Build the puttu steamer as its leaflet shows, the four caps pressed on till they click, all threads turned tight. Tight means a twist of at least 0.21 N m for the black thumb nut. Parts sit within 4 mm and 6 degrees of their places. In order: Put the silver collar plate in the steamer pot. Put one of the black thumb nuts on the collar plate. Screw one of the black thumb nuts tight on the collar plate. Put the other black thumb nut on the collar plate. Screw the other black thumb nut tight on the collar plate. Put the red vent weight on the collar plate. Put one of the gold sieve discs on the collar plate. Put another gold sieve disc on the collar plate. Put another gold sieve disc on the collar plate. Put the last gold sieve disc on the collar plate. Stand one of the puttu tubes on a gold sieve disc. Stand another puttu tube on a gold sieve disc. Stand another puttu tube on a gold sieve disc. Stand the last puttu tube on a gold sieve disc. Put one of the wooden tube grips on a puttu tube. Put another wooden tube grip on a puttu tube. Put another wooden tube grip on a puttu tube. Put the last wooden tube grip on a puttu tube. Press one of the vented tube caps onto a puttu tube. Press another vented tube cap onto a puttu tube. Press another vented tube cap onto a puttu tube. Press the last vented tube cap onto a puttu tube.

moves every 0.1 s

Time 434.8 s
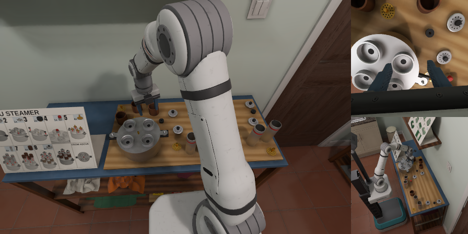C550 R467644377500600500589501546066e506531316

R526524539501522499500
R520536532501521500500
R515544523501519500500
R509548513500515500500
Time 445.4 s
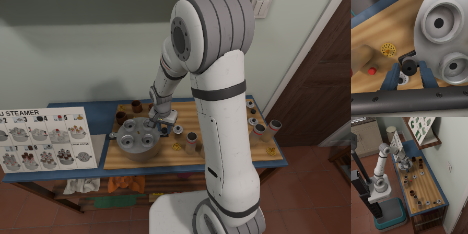C550 R486660360500600500402500521037e511527311

R500499500500450500500
R500500500500463500477
R500500500500479500500
hold
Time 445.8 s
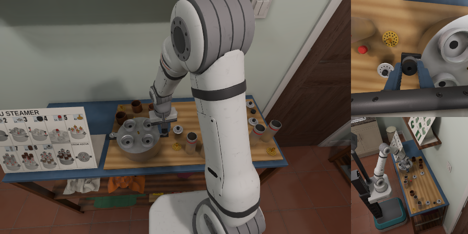C550 R486660360500600500403500477028e511527311

hold
R500500500500504500500
R500500500500523500500
R500500500500545500500
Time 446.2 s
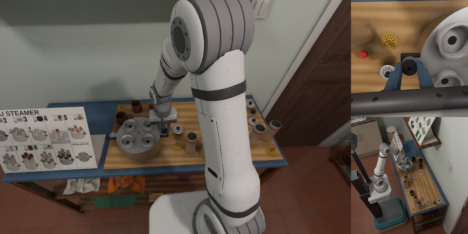C550 R486660360500600500401500487027e511527311

R500500500500558500500
R500500500500560500500
R500500500500560500500
R500500500500560500500
